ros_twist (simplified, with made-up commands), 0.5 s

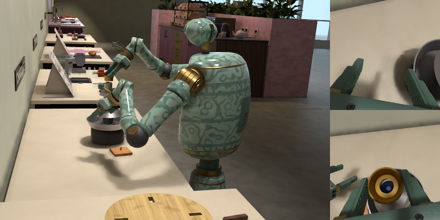R 545 60 353, 48 51 -72, 73 -69 -1, 53. L 502 244 187, 71 0 -71, 0 -100 0, 70. Base. Camera -492 1874 708, 36 -90 -24, -92 -38 5

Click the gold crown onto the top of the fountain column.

right_twist: {linear: {x: 0.001, y: 0.000, z: -0.017}, angular: {x: -0.02, y: -0.01, z: 0.00}}
right_gripper: {position: 0.042}
left_twist: {linear: {x: 0.000, y: 0.000, z: 0.000}, angular: {x: 0.00, y: 0.00, z: 0.00}}
left_gripper: {position: 0.070}
cmd_vel: {linear: {x: 0.000, y: 0.000}, angular: {z: 0.000}}
